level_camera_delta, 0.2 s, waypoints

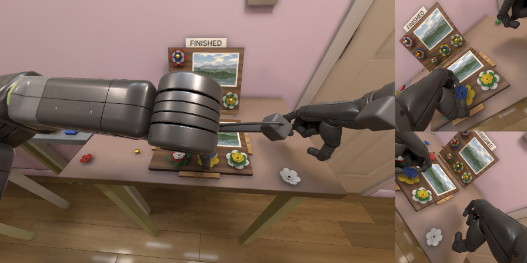R 233 254 221, 0 100 0, -32 0 95, 27, tips 16 18 107, 16 76 108, 6 43 75, -10 40 66, -22 39 59. L 21 284 219, 4 100 0, -11 0 -99, 17, tips 16 -23 106, 17 -67 107, 6 -43 73, -10 -40 65, -21 -39 58. Base. Head 3 26. Camera 1168, -1 69 73, 100 2 0

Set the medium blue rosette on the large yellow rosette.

R500500500t500500500i500501500m500500500r500500500l500500500 L500505500500500500499t500500499i500501500m500500500r500500500l501500499 B500500500 E501500
